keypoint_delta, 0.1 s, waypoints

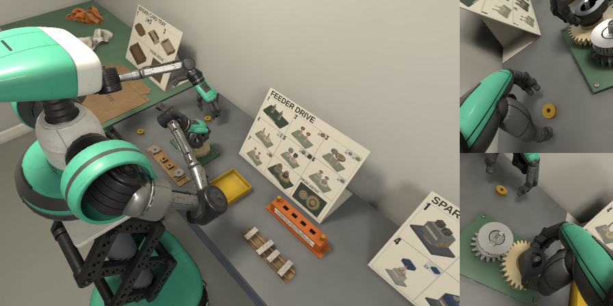R -133 868 838, 1 100 -2, 77 0 64, 47, tips 15 12 124, 24 74 125, 6 73 125, -10 43 56, -22 41 51. L -103 888 1038, 1 100 0, -77 1 64, 68, tips 15 -5 124, 24 -88 126, 6 -88 126, -10 -40 66, -22 -39 59. Base. Camera 938, 0 75 67, 100 0 0

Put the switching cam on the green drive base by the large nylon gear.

R500504500511499509489499491t503537490i497480495m500483494r500500500l501500500 L500500501497501502503500495i500501500m500501500r500500500l500500500 B501501500
